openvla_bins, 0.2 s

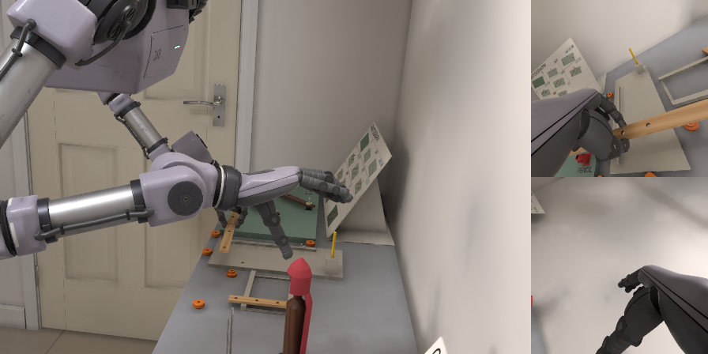R 71 70 902, 66 71 23, 68 -70 20, 96, tips 15 -12 123, 26 105 124, 5 106 125, -16 106 122, -40 102 103. L -89 118 1534, -5 95 31, -97 3 -24, 7, tips 14 -31 124, 22 -61 125, 5 -45 62, -12 -43 56, -28 -40 51. Base. Camera 690, 6 -95 -31

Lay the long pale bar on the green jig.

128 128 128 128 128 128 255 128 128 128 128 128 128 128 128 128 128 128 128 128 128 128 127 118 152 132 68 108 0 128 128 128 128 128 128 128 128 128 128 128 128 128 128 128 128 128 128
